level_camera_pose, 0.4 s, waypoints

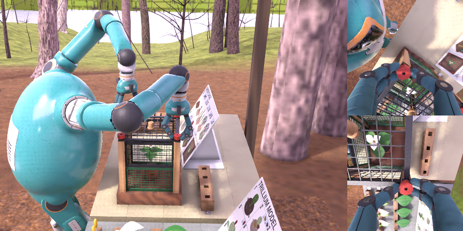R 26 675 1347, 0 100 -1, 100 0 8, 20, tips 0 -19 145, 12 19 146, -12 18 146. L -180 674 1560, -1 100 -1, 84 1 54, 21, tips 0 19 144, 12 -19 146, -12 -20 146. Base. Camera 974, 1 40 92, 100 -2 0
R506669587500600499600500508020t500500500i500500500m500500500 L455669640499600499584501554021t500500500i500500500m500500500 B500500500

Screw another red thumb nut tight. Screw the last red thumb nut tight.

R507668587500600499568500427005t500513495i500489497m500491497 L455668639499600499595501467006t500488496i500510497m500512497
